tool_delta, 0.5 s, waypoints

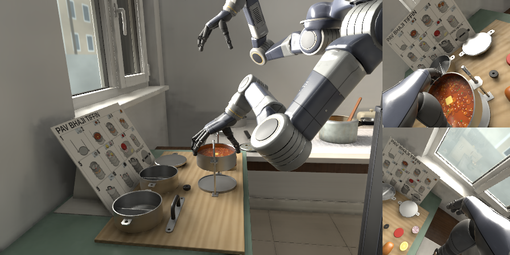R 99 -41 1102, 0 100 0, -98 0 18, 96, tips 15 -12 123, 21 106 124, 4 106 125, -13 107 122, -28 104 102. L 69 301 834, -1 100 -1, 99 1 -14, 96, tips 16 24 117, 21 -118 117, 4 -117 119, -12 -113 119, -28 -109 99. Base. Camera 429, -1 25 97, 100 5 0

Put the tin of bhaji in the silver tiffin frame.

R500500500 L500501562500500500500t494487504i498517506m501509502r503509503l500500500 B500500500
